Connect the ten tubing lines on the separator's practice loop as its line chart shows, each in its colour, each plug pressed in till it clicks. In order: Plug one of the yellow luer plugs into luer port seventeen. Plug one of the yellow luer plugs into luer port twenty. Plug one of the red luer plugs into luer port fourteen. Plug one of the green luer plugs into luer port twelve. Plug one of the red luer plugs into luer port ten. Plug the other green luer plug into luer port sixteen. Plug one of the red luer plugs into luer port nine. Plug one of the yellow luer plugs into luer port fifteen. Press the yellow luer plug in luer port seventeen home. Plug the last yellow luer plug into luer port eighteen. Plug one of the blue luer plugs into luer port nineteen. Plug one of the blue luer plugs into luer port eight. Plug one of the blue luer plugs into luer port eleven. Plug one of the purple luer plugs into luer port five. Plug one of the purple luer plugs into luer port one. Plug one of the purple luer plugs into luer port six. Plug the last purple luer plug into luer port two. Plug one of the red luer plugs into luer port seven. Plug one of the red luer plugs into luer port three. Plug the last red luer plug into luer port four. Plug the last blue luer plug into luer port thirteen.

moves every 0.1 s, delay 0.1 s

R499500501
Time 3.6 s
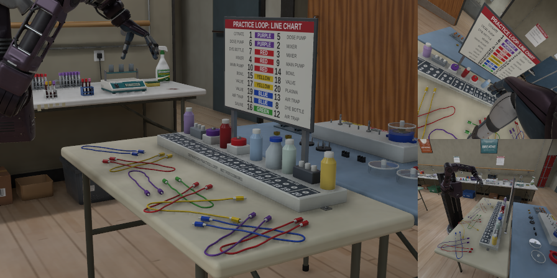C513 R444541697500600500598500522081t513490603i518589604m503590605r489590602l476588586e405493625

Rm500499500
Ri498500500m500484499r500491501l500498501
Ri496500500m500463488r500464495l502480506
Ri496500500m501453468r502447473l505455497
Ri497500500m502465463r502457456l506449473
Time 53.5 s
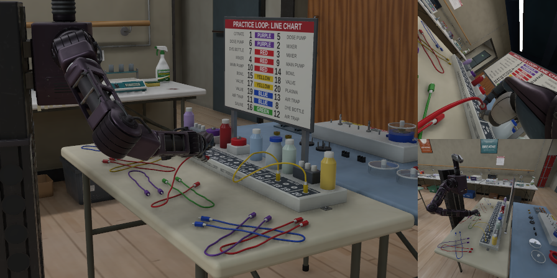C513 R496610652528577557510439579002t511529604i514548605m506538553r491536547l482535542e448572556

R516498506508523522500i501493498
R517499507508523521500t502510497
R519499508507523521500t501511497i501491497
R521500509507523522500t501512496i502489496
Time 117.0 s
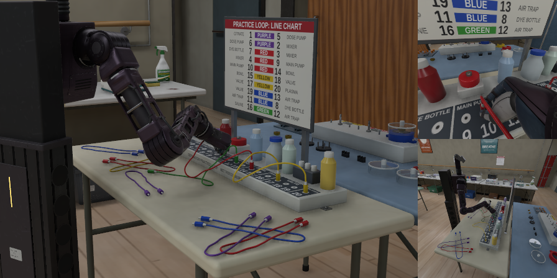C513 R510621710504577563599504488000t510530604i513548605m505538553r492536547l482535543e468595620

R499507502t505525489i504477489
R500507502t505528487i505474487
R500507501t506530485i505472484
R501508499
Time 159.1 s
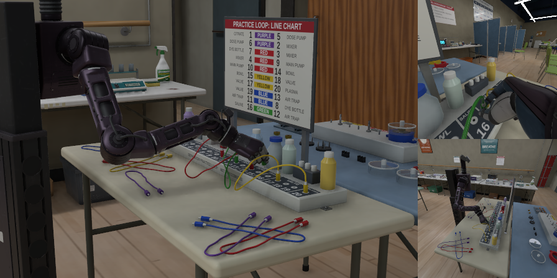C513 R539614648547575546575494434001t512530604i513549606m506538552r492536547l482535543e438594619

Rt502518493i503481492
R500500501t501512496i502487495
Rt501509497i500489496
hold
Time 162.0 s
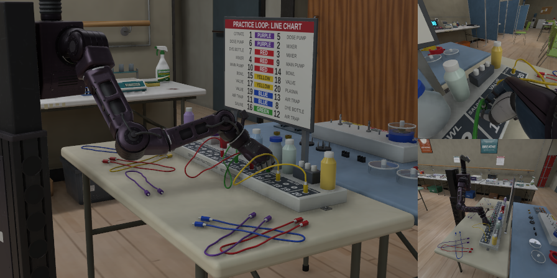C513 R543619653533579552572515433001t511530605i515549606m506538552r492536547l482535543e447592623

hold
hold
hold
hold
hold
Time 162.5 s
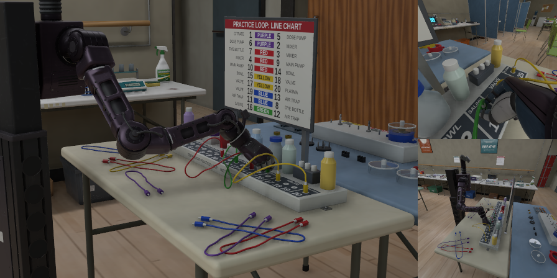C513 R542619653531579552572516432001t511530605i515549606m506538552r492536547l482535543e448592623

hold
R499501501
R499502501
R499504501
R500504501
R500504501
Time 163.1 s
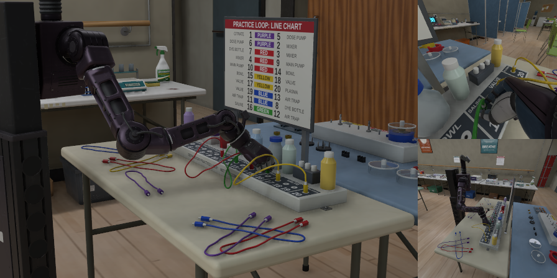C513 R542620653531579552572516432001t511530605i515549606m506538552r492536547l482535543e447592623

R499505501
R498506501t503518494i502482493
R498506501t503520492i502480491
R500506501t503523490i503477489
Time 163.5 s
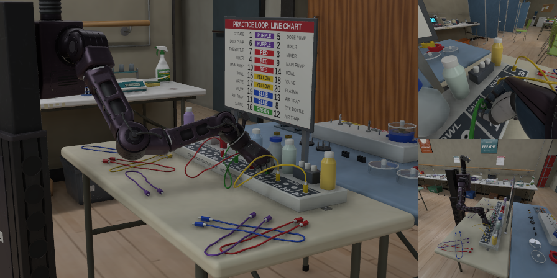C513 R542621653532579552572515433001t512529605i514548606m506538552r492536547l482535543e447592624

R501507501500500501500t504526488i504475487
R501507500t504528486i503473485
R500507499t505530485i505472484
R498508499
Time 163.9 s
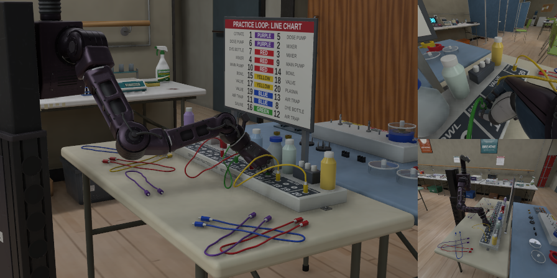C513 R543622653532579552572515433001t512530604i514548605m506538552r492536547l482535543e447592624

R497508500
R496508502e498500498
R497508503
R498509503
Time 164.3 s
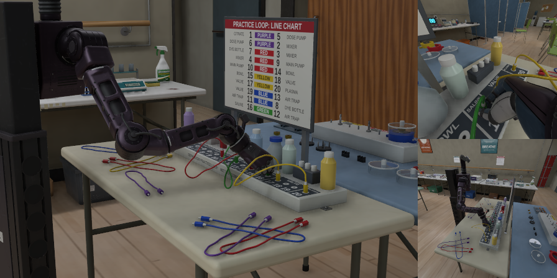C513 R542622652532579552572515433001t514530604i514548605m506538552r492536547l482535543e447592623

R499509503
hold
hold
hold
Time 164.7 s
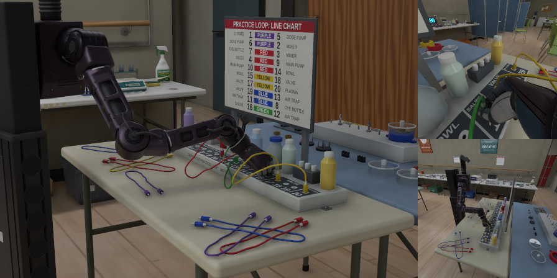C513 R543623652532579552572515432001t514530604i513548605m506538552r492536547l482535543e447592623

hold
hold
R498503502t501516494i503485494
R498500502t501500500i500499500
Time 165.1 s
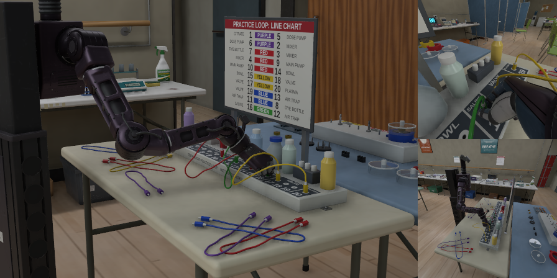C513 R543623653532579552572515432001t514530604i513548605m506538552r492536547l482535543e447592623

Rt500498500i499502500
R499499502t499496500i498503500
R497495500t499491499i499508499m500500502r500500501l500500501
R493488497t499493500i499508499m500497504r500498505l501497503
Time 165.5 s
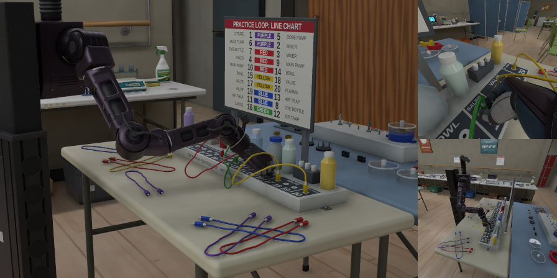C513 R542623653531579552572516432005t514527605i513551606m506538552r492536547l482535543e447592623

R483477495m500498506r500499503l500499503
R472468497500498499500t500499500i500501500m499500505r500498505l501498503
R461467504498492495500m499500505r500500503l500500504
R456473513495486490500m500500504
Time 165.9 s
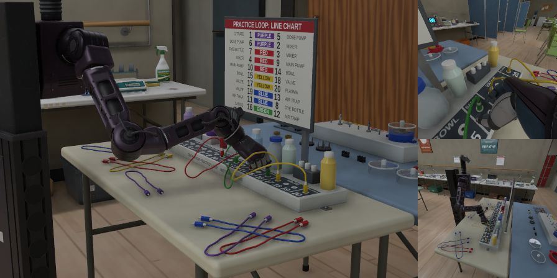C513 R536615651531579552573516433014t513521604i512559605m506536558r492535551l482533546e443592619

R454480520493480486500m500500502r500500502e461498476
R455485523493477485500m500501502r500499502l500500501
R455489526494474485500r500500501l500500501
R456492528495474485500r500500501
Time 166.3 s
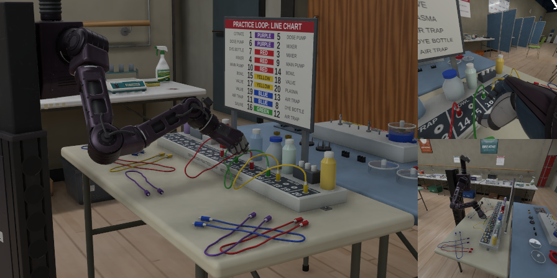C513 R519606657532578553587498451014t513521604i513558605m505536561r492534554l482533549e429591610

R456494530497474486500
R454495532500474487500
R455496532503474488500e478479478
R456497531504474488500
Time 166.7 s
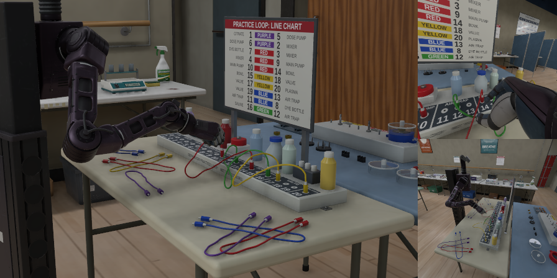C513 R502603668527575560596478484014t513521604i513558605m505537562r492534555l482533550e416587603

R458497530504473487500
R459497530504472486500
R462498528502472486500
R465499526500472485500
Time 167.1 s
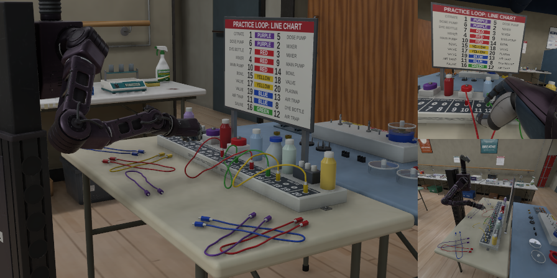C513 R485602680516568571591461516014t513521604i513558605m505537562r492534555l482533550e412579595

R470499524498472484500
R472498523497471484500
R474498522496471484500
R475499521496471483500
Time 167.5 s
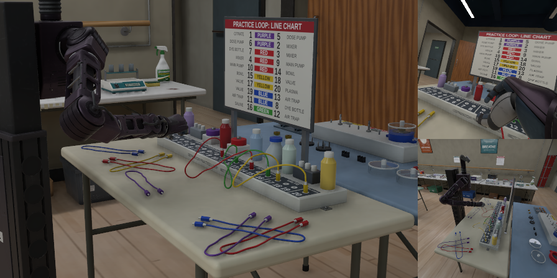C513 R471601689503568573569445548014t513521604i513558605m505537562r492534555l482533550e424569590

R475499521497471483500
R475499521498471483500
R474499522500471484500
R473499522502471484500
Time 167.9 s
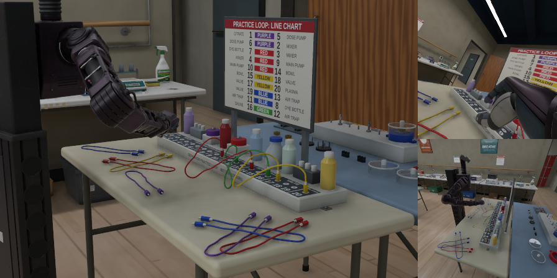C513 R461600697492571570532436570014t513521604i513558605m505537562r492534555l482533550e443561591

R472500522504472485500
R471501523507473485500
R471501524510473484500
R471502524513475485500
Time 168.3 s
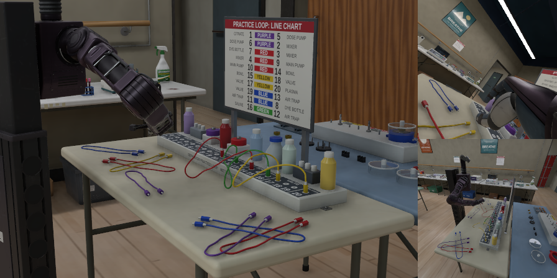C513 R449600706481570569491429570014t513521604i513558605m505537562r492534555l482533550e459559600

R472503523514475485500
R473504522515476485500
R475505521516476484500e506528532
R477506520516476483500e505528533
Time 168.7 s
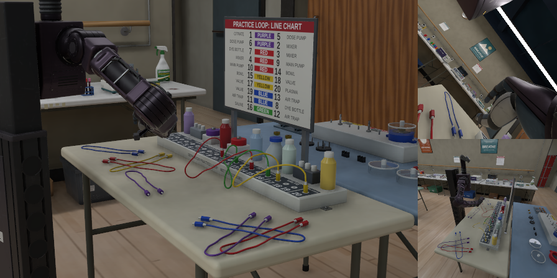C513 R438601715471562573456423547014t513521604i513558605m505537562r492534555l482533550e464568612

R480507519515476483500
R483508517514476483500
R486508515513476483500
R488509514513476482500
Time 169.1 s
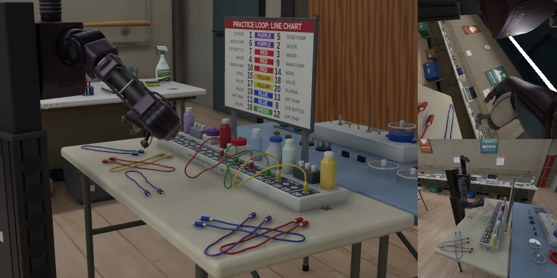C513 R429603722460553574429430511014t513521604i513558605m505537562r492534555l482533550e466578626

R491509512512475483500
R493510511511474483500
R495511510510474483500
R496512509510474483500e510496541
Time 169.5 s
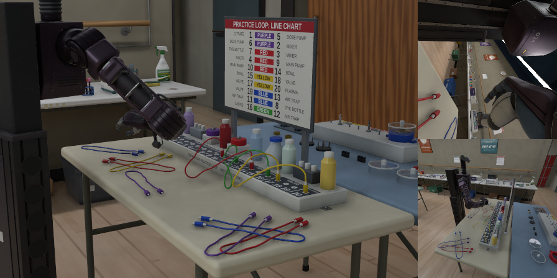C513 R425607726447551568418450474014t513521604i513558605m505537562r492534555l482533550e470582641

R496513508510474484500e514487542
R497513508510474484500e517480545
R497515508509473485500e515477548
R497516508507472486500e510476551
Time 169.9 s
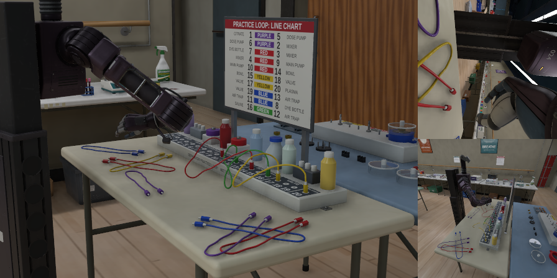C513 R424612729437555555425474440014t513521604i513558605m505537562r492534555l482533550e475578658

R496519509504472488500e503478555
R495520509500474490500e498477557
R495520507498481492500e495482547
R496517505498489495500e493489531
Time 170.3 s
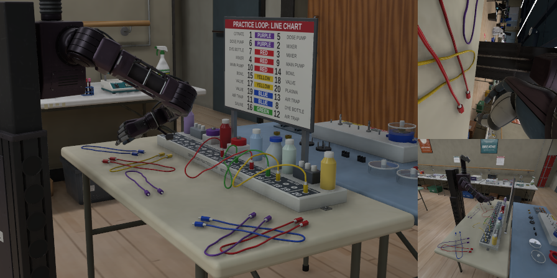C513 R422620732430563533450489414014t513521604i513558605m505537562r492534555l482533550e476569679

R496513502e495495516
R497507501e497497508
R498503500500500499500
hold
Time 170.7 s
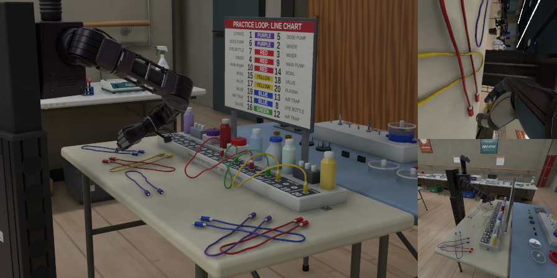C513 R421626733429566525458490410014t513521604i513558605m505537562r492534555l482533550e474566688

hold
hold
hold
R495501501
R490504502e498499506
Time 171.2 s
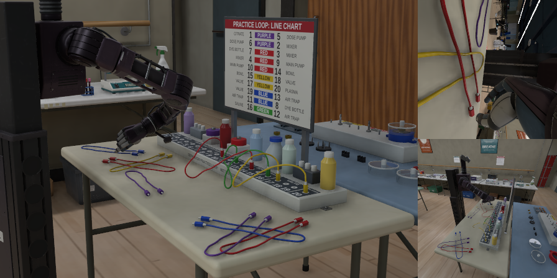C513 R421626733430566525458490410014t513521604i513558605m505537562r492534555l482533550e474566688

R485507504500501500500e496497511
R484510505e494498514
R488514504e492500512
R493517502e492502511
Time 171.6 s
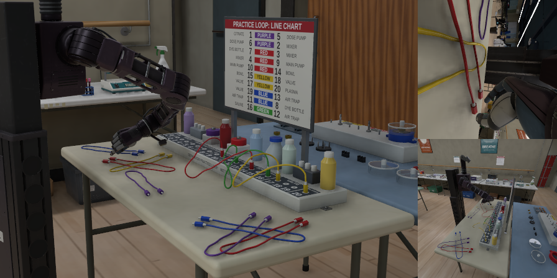C513 R416629734430566526457490410014t513521604i513558605m505537562r492534555l482533550e473566692

R497514500e494501508
R499508500e497499505
R499503500500500499500
hold
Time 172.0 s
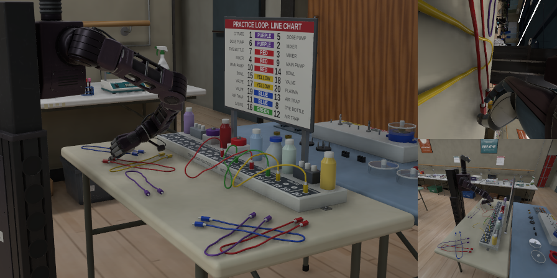C513 R415634734430566526457490410013t511521604i513558605m505537562r492534555l482533550e470566695

hold
hold
Rt502504501i500496500
hold
Rt502504500i500495500
